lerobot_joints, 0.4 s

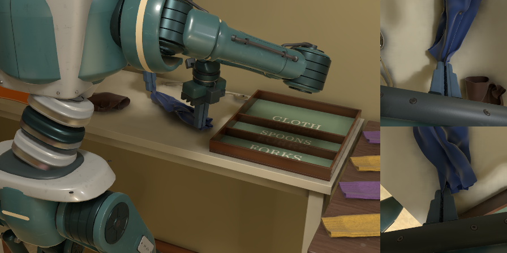R joints 55 52 -80 118 65 -78 3, 363 -178 31, 1 11 -99, 89 -46 -4, 2. L joints 73 17 -90 80 79 -77 -53, 483 21 51, -3 -11 -99, -90 43 -2, 2. Torso joints 376. Base. Camera -886 -650 719, 82 33 -46, 38 -93 1
{"right_j1.pos": 55.1, "right_j2.pos": 52.4, "right_j3.pos": -79.8, "right_j4.pos": 118.3, "right_j5.pos": 65.1, "right_j6.pos": -78.4, "right_j7.pos": 2.5, "right_grip.pos": 2, "left_j1.pos": 73.2, "left_j2.pos": 17.0, "left_j3.pos": -90.1, "left_j4.pos": 79.6, "left_j5.pos": 79.3, "left_j6.pos": -77.3, "left_j7.pos": -53.0, "left_grip.pos": 2, "t1.pos": 376.3, "forward.pos": 0.0, "left.pos": 0.0, "turn_left.pos": 0.0}

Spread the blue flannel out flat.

{"right_j1.pos": 55.0, "right_j2.pos": 52.7, "right_j3.pos": -79.9, "right_j4.pos": 118.5, "right_j5.pos": 65.1, "right_j6.pos": -78.7, "right_j7.pos": 2.6, "right_grip.pos": 3, "left_j1.pos": 73.3, "left_j2.pos": 17.4, "left_j3.pos": -90.1, "left_j4.pos": 79.3, "left_j5.pos": 79.0, "left_j6.pos": -77.4, "left_j7.pos": -53.4, "left_grip.pos": 3, "t1.pos": 376.3, "forward.pos": 0.0, "left.pos": 0.1, "turn_left.pos": 0.0}
